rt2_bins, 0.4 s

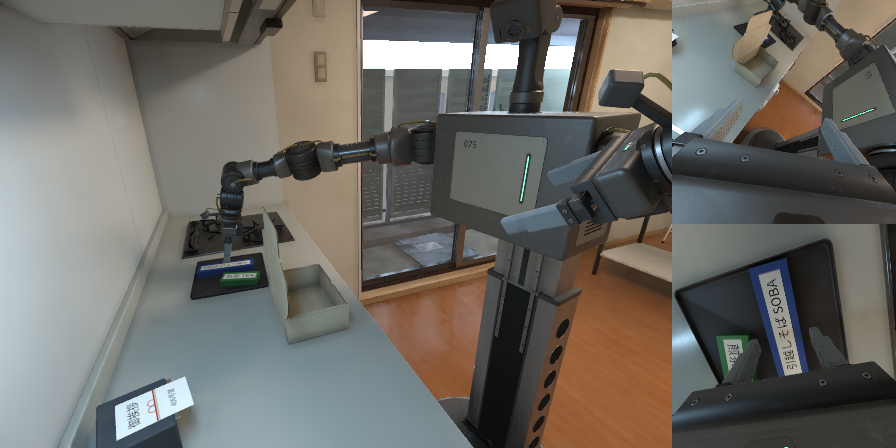R 608 -653 66, 20 -6 -98, -27 -96 0, 69. L 371 237 437, -5 -87 -50, -93 -13 33, 110. Base. Camera 786 458 557, -46 -82 -35, -87 50 -3

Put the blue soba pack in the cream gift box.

0 133 126 102 127 126 127 102 128 128 128 128 128 128 0 128 128 128
